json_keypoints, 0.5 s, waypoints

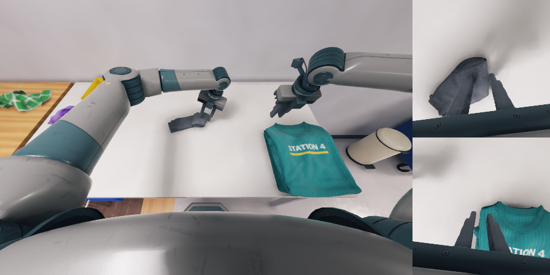R 537 -309 974, 25 0 -97, 1 -100 1, 24. L 637 3 838, 7 23 -97, -30 -92 -24, 37. Base. Head 0 57. Camera 126 -2 1428, 54 0 -84, 0 -100 0
{"right": {"points": [506.0, -308.9, 1089.9, 536.3, -287.2, 973.7, 536.7, -331.5, 974.0]}, "left": {"points": [628.2, -24.5, 954.4, 628.1, -23.2, 831.0, 645.0, 29.6, 844.8]}, "base": [0.0, 0.0, 0.000], "head": [0.001, 1.000]}

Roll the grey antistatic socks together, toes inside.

{"right": {"points": [505.9, -308.6, 1089.9, 536.3, -286.9, 973.7, 536.7, -331.3, 974.0]}, "left": {"points": [628.1, -23.4, 941.3, 628.0, -22.0, 817.9, 644.9, 30.8, 831.7]}, "base": [0.0, -0.4, 0.000], "head": [-0.015, 0.991]}
